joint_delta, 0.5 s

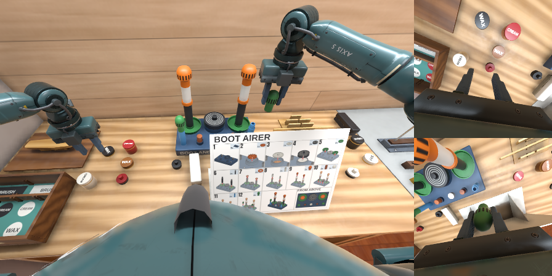R joints 85 41 -75 84 -95 101 50, 530 -236 295, 0 1 -100, -14 -99 -1, 35. L joints 87 64 -101 96 -93 77 44, 459 362 173, 0 1 -100, 20 -98 -1, 42. Torso joints 470. Base. Head -3 49. Camera 107 -4 615, 65 -4 -76, -6 -100 0

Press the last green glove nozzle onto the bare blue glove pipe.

R438437471414446414509495 L500500500500501500499500 B500500500 E500500
